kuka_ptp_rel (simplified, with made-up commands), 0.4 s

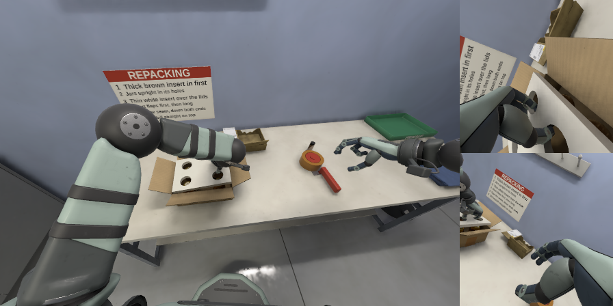R joints 126 89 85 109 63 -23 -70, 454 -335 300, 11 39 -91, 91 32 25, 46, tips 13 10 104, 20 69 105, 5 69 105, -8 34 55. L joints 123 -3 49 94 66 4 7, 540 72 134, -4 24 -97, -99 -16 0, 19, tips 13 -18 104, 13 -61 105, 5 -38 52, -8 -36 47. Torso joints 713. Base. Head 2 46. Camera 134 0 647, 69 3 -72, 4 -100 0

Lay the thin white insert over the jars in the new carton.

L: PTP_REL {A1 -0.74, A2 -0.26, A3 -0.40, A4 -0.21, A5 -0.31, A6 0.56, A7 0.27}
L: GRIP(4.2)
